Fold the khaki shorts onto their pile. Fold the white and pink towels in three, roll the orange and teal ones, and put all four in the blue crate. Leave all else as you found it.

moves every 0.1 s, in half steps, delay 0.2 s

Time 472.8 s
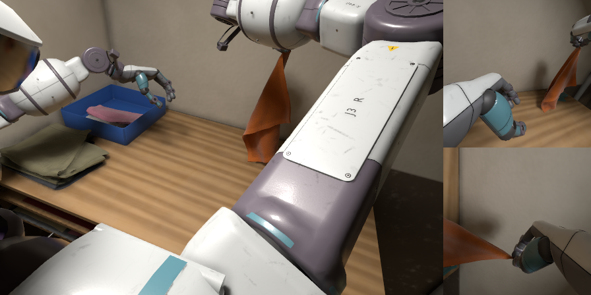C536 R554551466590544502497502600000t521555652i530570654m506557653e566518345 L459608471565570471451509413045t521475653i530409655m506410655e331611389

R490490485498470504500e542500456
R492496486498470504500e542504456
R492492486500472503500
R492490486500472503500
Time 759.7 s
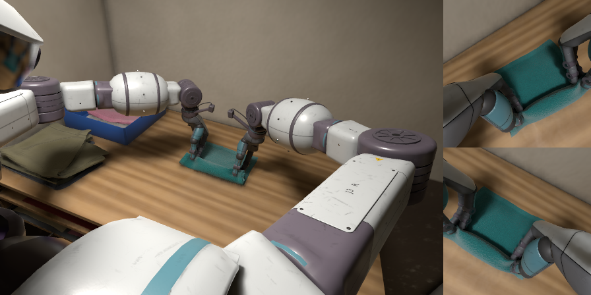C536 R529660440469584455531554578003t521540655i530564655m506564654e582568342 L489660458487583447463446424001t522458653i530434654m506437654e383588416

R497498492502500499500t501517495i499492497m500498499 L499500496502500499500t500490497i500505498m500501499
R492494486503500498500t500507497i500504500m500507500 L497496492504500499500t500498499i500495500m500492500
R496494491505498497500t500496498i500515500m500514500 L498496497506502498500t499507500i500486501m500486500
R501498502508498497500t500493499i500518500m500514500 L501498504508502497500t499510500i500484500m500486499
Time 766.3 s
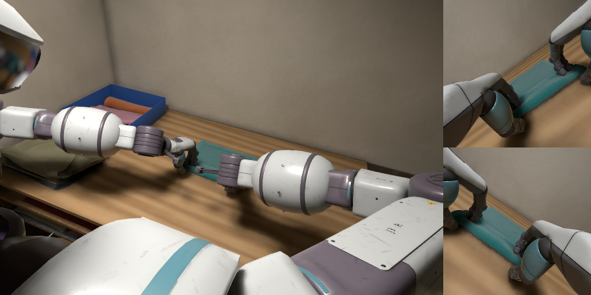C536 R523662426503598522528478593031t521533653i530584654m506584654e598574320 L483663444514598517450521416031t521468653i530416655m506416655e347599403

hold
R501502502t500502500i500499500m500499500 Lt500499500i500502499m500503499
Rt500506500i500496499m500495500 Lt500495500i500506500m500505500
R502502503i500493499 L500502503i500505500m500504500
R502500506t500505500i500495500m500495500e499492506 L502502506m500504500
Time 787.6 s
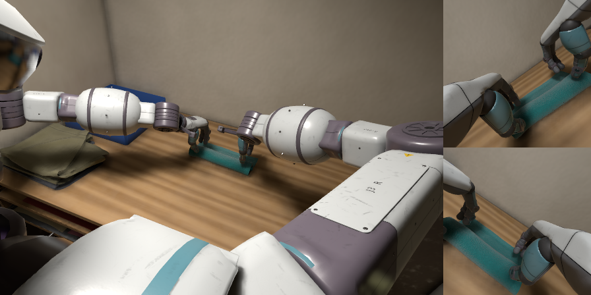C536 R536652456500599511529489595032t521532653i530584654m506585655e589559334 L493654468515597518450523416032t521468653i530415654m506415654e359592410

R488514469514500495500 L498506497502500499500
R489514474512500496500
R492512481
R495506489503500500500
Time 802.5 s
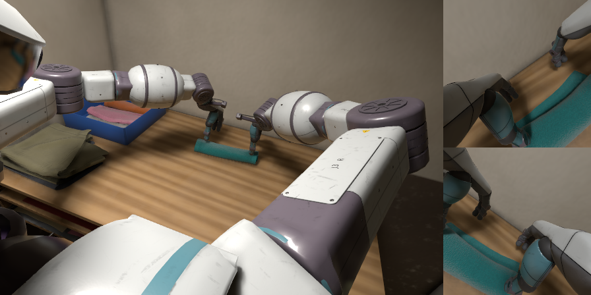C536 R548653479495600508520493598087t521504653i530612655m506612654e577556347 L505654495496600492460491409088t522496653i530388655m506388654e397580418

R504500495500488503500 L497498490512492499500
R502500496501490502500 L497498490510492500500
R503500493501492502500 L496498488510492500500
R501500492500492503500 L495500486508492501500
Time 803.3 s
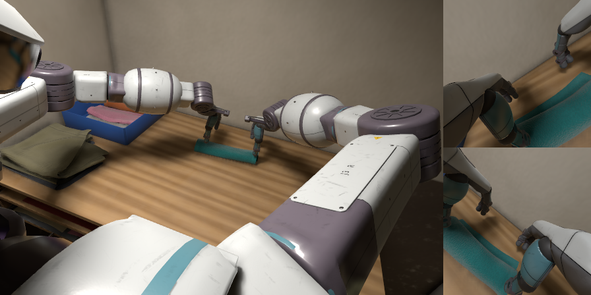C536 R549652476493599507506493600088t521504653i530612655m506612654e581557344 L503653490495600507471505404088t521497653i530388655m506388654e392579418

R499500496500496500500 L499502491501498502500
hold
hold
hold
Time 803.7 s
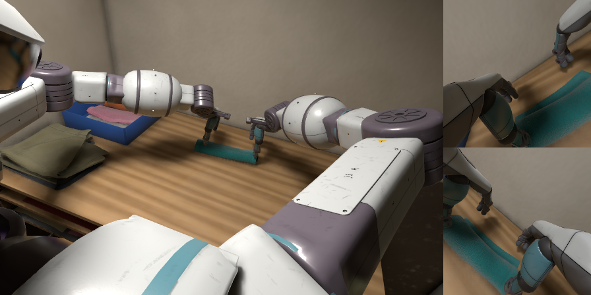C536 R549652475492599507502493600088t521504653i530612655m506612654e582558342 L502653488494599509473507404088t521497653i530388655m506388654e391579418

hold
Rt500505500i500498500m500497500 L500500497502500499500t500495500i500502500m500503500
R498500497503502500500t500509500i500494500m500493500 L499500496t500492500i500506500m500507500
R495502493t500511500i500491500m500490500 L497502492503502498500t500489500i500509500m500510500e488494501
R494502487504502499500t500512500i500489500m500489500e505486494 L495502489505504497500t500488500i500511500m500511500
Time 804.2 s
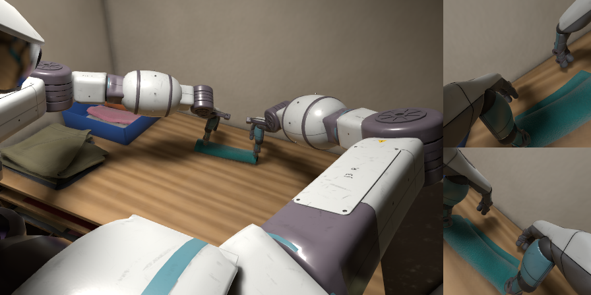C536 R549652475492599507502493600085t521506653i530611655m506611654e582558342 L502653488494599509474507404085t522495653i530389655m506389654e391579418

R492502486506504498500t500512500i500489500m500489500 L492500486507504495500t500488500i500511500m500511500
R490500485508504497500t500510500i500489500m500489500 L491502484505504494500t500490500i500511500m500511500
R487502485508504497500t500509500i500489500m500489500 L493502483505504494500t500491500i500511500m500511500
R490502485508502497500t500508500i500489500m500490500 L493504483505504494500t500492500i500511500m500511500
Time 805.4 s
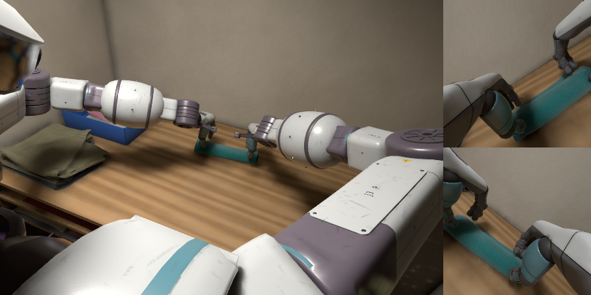C536 R543653466497597523509477597032t521531652i530583654m506585654e590562334 L499654479506597522468523408033t522470653i530417654m506415654e376582416

R490504485508502497500i500501500 L493504483507504495500m500499500
R490502485509504499500m500501501 L494500485507504495500
R490504485507504500500 L494504485505504494500
R492502489506502498500 L494502487505504494500
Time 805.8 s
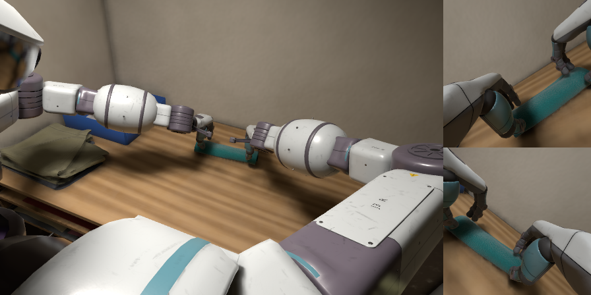C536 R541653464500596529511472595033t521531653i530584654m506585654e592567330 L498654475511596526466528410034t522469653i530415655m506414655e371584415

R494502492503502498500 L496502491e489500498
R495502496502502499500 L497502495
L499500498
L500502500500500500500
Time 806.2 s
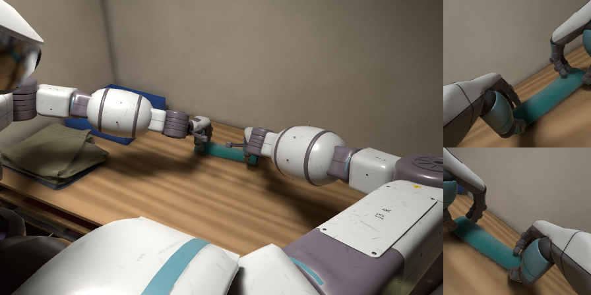C536 R540653462501595532513468594034t521531653i530585654m506586655e594571327 L497655473515595529465532412034t522469653i530415655m506414654e367586414

R500500500
hold
L499502498
R500504500 L499506498
R500510500 L500512500
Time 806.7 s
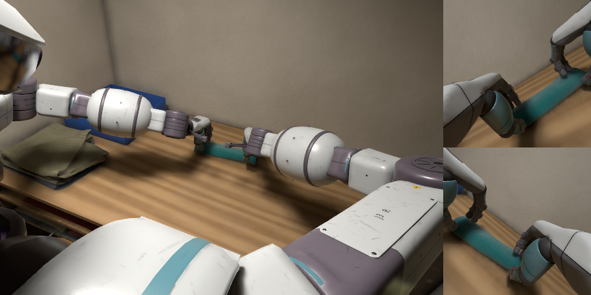C536 R539654462501595532513468594034t521531653i530585654m506586655e594572327 L497655473515595529465532412034t522469653i530415655m506414654e367586414

R500518500e497508502 L500518500
R501524502e497510502 L500522500
R502524503e497514502 L500522500
R501526502e497516502 L499526498
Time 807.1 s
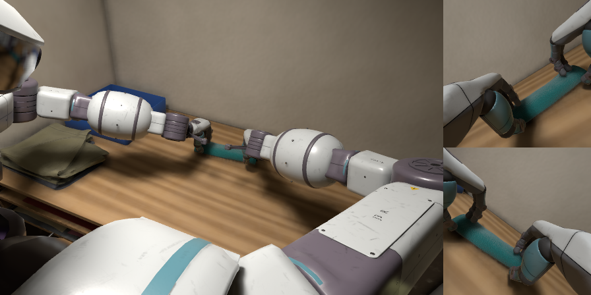C536 R539656462501595532513468594034t521531653i530585654m506585655e593573328 L496657473515595529465532412034t522469653i530415655m506414654e367587414

R500518500e498512501 L502520499
R500514500e498510501 L502514499
Re500506500
L500502500
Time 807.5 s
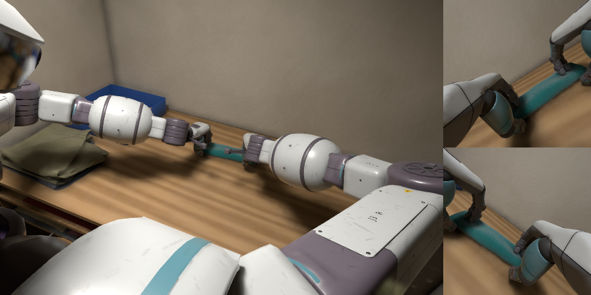C536 R539660462501595532513468594034t521531653i530585654m506586655e593575328 L496661473515595529465532412034t522469653i530415655m506414654e368589413

Lm500501500
hold
Ri500501500
hold
R500504500m500499499 L500502500
R500506500 L500504500
R500506500 L500506500
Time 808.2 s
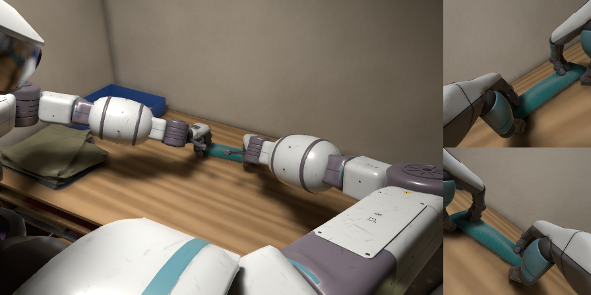C536 R540661462501595532513468594034t521531653i530585654m506586655e593576328 L496662473515595529465532412034t522469653i530415655m506414654e368590413

hold
R501504502
Ri500500501 Lm500501500
Rm500498500
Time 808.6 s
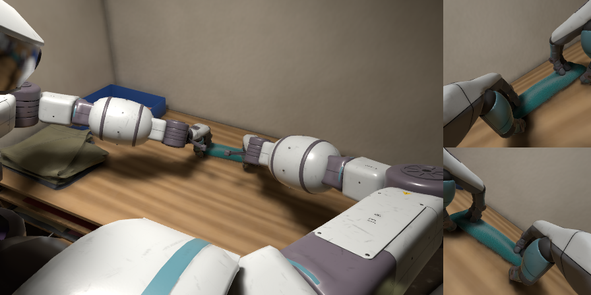C536 R540662462501595533513468594034t521531653i530585654m506586654e593577328 L496663473515595529465533412034t522469653i530415655m506414654e368590413

Rt500504500i500497500m500497500 L501502502t500497500i500504500m500504500
R501502504t500505500i500494500m500496501 L501502504t500495500i500506500m500505500
R502502506t500505500i500493499m500496500 L502500506m500505500
R502500506t500504500i500494500m500495500 L502500506t500496500i500506500m500505500
R502500506t500504500i500493500m500495500 L502500506t500497500i500507500m500505500
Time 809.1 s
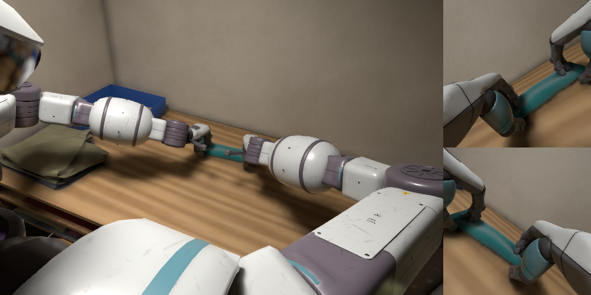C536 R540662462501595533513467594028t521534653i530582655m506584655e592577328 L497663473515595529465533412028t522466653i530418655m506417655e368590413

R502500506t500504500i500494500m500495500 L502500506t499497500i500507500m500505500
R502500506498500501500t500504500i500493499m500495500 L500498507498500501500t499496500i500508499m500506500
R502500506t500504500i500492499m500495500 L501498509t500496500i500508499m500506500
R503500508497500500500t500504500m500495500 L501498509496500501500t500496500i500508499m500506499
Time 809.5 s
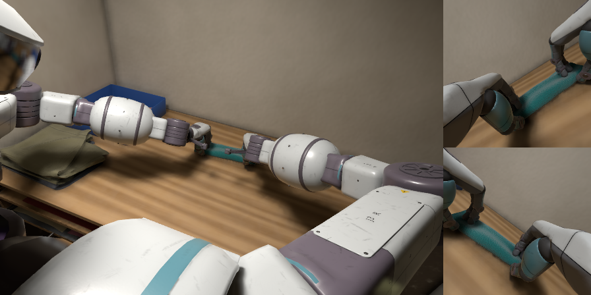C536 R540661463501595533513468594019t522538653i530577655m506579655e592577329 L497662474515595529465533412020t522463653i530423655m506422655e369590413

R503500508496500501500t500505500i500494500m500495500 L500500507t500496500m500506500
R502498506496500501500t500505500i500494500m500495500 L500498507497500502500t500496500i500506500m500506500
R503500505496500501500t499505500i500494500m500495500 L501500504497500502500t500495500i500506500m500505500
R503500505496500501500t499506499i500492499m500494499 L501498504496500501500t500495500i500507500m500506500
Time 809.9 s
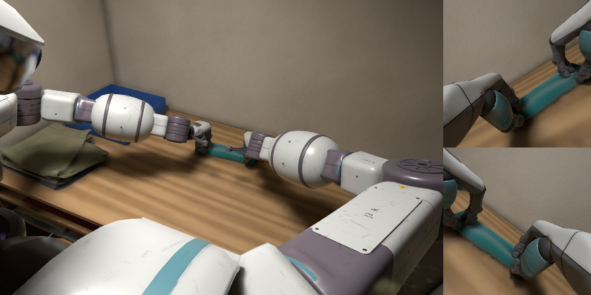C536 R540660465500595531513469594008t522543654i530570655m506573655e591575330 L497662475515595527465530412008t521458653i530431655m506429655e369589414

R502500503494500502500t499507499i500492498m500494499 L501500504494500502500t500494500i500507499m500506500
R501498504t500503499m500494499 L501500504t500493499m500506499
R501500502497500500500i500497499m500495500 Lt500492499m500506499
Rm500495500 Lt500493498i499505498m500503498
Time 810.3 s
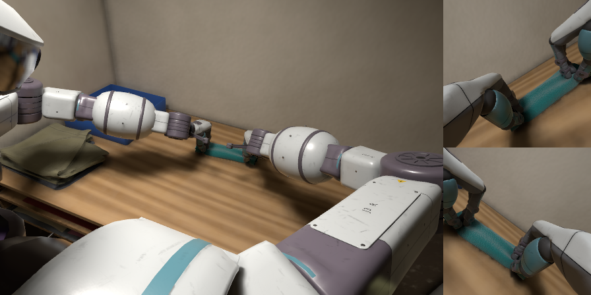C536 R540660465500596528513473595003t522544654i530566656m506568655e591573332 L497661476513596524464527411000t521456654i530436655m506434656e370588414

Rm500494500 Lt501489497i499508497m500504498
Rt500506499i499496499m500498499 Lt501484495i499511496m500506497
Rt500511497i499493498m500498498
Rt501515495i499489496m500497497
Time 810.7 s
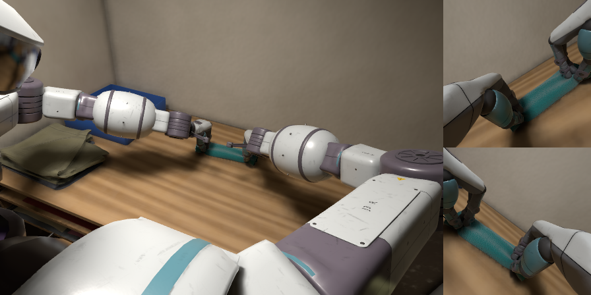C536 R540660465500596527513473595001t522543654i530565655m506565656e590572332 L498661476513596524464527411000t521455654i530437655m506436655e370588414

Rt501516495i499489496m500495498
Rm500496498
L498500501
R500500500
R498498494497502500500e500488503 L497496500498500501500e500488503
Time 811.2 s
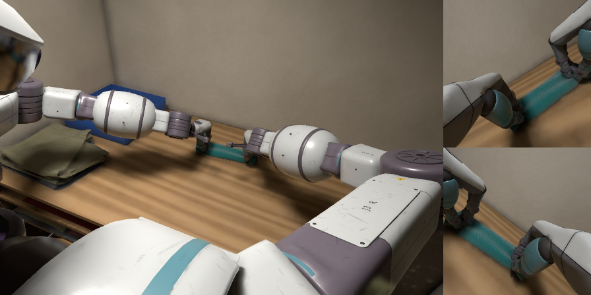C536 R540660465500596527513473595000t521546654i529565656m506563654e590572332 L498661476513596524464527411000t521455654i531438655m505437655e370588414

R496494491e500484500 L498492497497502502500
R494490487496504501500 L497486495497504502500
R493488483494506502500 L496486491494504502500
R492488479491506501500 L495488489492506503500
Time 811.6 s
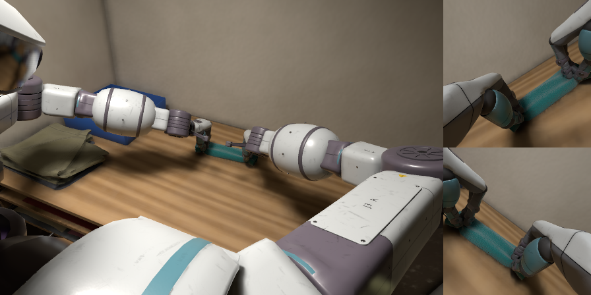C536 R540659464500597526514474596000t521546654i529565656m506563654e590570332 L497660476513597523463526411000t521455654i531438655m505437655e370586415

R492486479491506501500 L496486491491508504500m501504498
R491486480490506503500 L496486491489508505500
R492488479487508502500 L496490491487506506500
R495490486484506502500e490466514 L498490494486506508500
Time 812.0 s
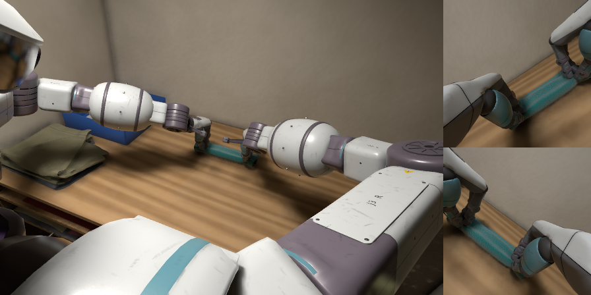C536 R538656460500598521518479596000t521546654i529565656m506563654e591567332 L496657474512598518459521411000t521454654i531438655m505438655e368582415

R499490498482506503500 L501490502485504506500
R503490508481504504500 L503490510483502507500
R505490514480504507500 L504492517481500508500e530472508
R508490519479504508500 L508490521480500509500
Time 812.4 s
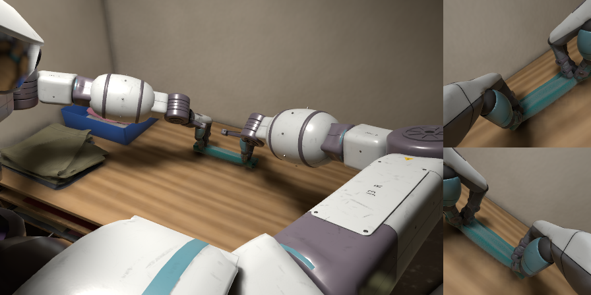C536 R537654457499600510524491597000t521546654i529565655m506563654e589561334 L496655472507600506455509411000t521454654i531438655m506438655e369578416

R507492520479504508500 L511494522480500509500
R508498521480502507500 L509496523480500509500
R508500521480502507500 L509498523480500507500
R510500525483504507500 L508500526482498506500
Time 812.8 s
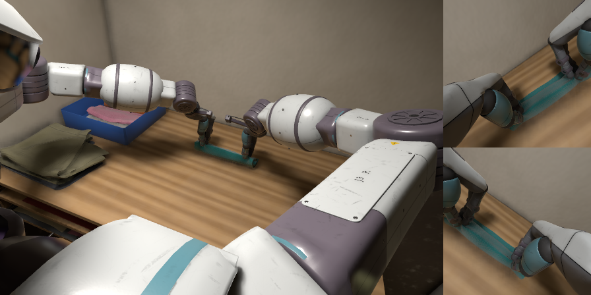C536 R538652460493600494526507596000t521546654i529565655m506563654e585557339 L497653476501600492454493411000t521454654i531438655m506438655e376573417

R511502526483504507500e471506532 L508506526483498507500
R511506526483504507500e468510535 L510506527483498507500
R511508526485502506500e467518533 L512506528485496506500
R512506528485502506500e466522531 L511506529485494506500
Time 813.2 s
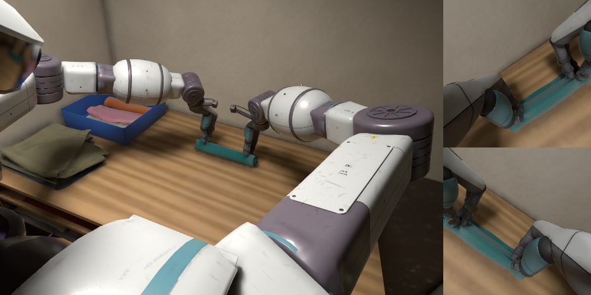C536 R540652464488598483527519594000t521546654i529564655m506563653e579558346 L498653480497598480456481412000t521454654i531438655m506438654e385574418

R512508528486504508500e463524534 L510508527485496506500
R510512525486504508500 L510512525486496505500
R511510526486504505500 L510508525488496504500
R510510525488502504500 L509512523486498505500
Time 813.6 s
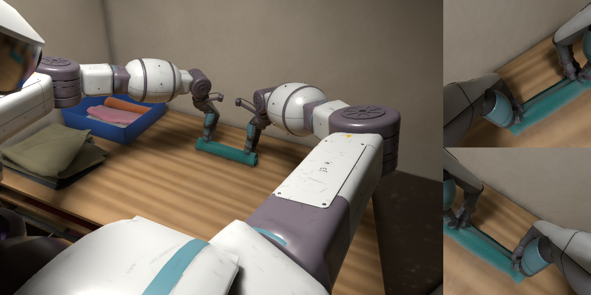C536 R542654469482594471528534590000t521546654i529564655m506562653e572563353 L501655486493594466460466415000t521454654i531438655m506438654e397576419

R508516521489502505500 L506516523486498505500
R511514522489504505500 L509514523489498505500
R511516522488504504500 L508514521489498505500
R507518520488502504500 L508516519491498504500
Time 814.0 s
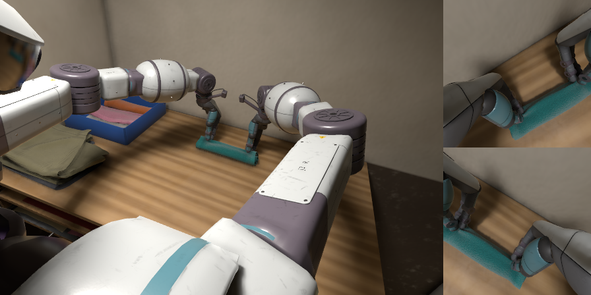C536 R544656474477590463528543586000t521546654i529564655m506562653e562569360 L502657490492590457463457418000t521454654i531438655m506438654e410579417

R507518517491502504500 L506518518491496504500
R505514514494502502500 L505514514492498503500
R503508508 L505510507
R502504503497500500500 L502504503
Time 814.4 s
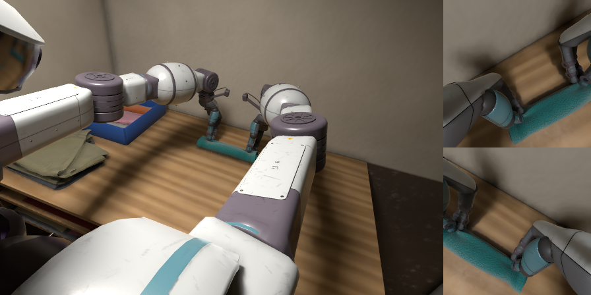C536 R545659478473586456528551582000t521546654i529564655m506562653e548577367 L504660494491586449465449421000t521454654i531438655m506438654e427582414

L501502502501500502500
hold
hold
hold
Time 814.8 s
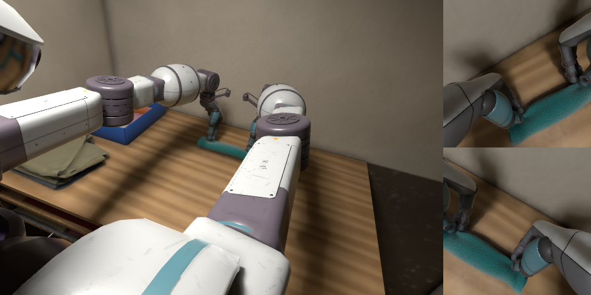C536 R545660478472585455528552581000t521546654i529564655m506562653e541579370 L504661495490585449466448421000t521454654i531438655m506438654e434583411

L500500500
hold
R500502500502500499500t501510497i500493498m500501501 L498500501502500499500t501488496i499505498m500500499
R499504498506498498500t500491501i501513502m500518503 L499504498504500499500t500508500i500485503m500484502
